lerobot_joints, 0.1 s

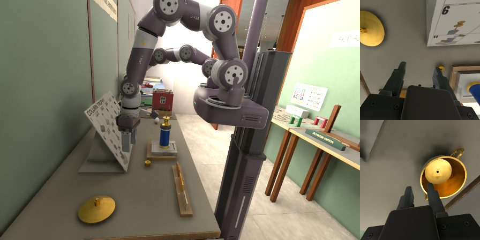R joints 17 68 20 47 0 45 -74, 562 -347 95, 0 0 -100, 83 -55 0, 30. L joints 5 23 45 95 0 16 -9, 396 220 150, 0 0 -100, -7 -100 0, 56. Torso joints 830. Base. Camera 221 824 484, -1 -94 -33, -99 -3 11
{"right_j1.pos": 17.4, "right_j2.pos": 67.5, "right_j3.pos": 20.1, "right_j4.pos": 47.0, "right_j5.pos": -0.2, "right_j6.pos": 45.2, "right_j7.pos": -73.6, "right_grip.pos": 32, "left_j1.pos": 5.4, "left_j2.pos": 23.5, "left_j3.pos": 45.1, "left_j4.pos": 95.0, "left_j5.pos": -0.3, "left_j6.pos": 16.0, "left_j7.pos": -8.9, "left_grip.pos": 60, "t1.pos": 829.6, "forward.pos": 0.0, "left.pos": 0.0, "turn_left.pos": 0.0}

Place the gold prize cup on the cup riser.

{"right_j1.pos": 17.4, "right_j2.pos": 68.7, "right_j3.pos": 19.7, "right_j4.pos": 46.1, "right_j5.pos": -0.2, "right_j6.pos": 45.4, "right_j7.pos": -73.6, "right_grip.pos": 32, "left_j1.pos": 5.4, "left_j2.pos": 23.5, "left_j3.pos": 45.1, "left_j4.pos": 95.0, "left_j5.pos": -0.3, "left_j6.pos": 16.1, "left_j7.pos": -8.9, "left_grip.pos": 60, "t1.pos": 829.5, "forward.pos": 0.0, "left.pos": 0.0, "turn_left.pos": 0.0}
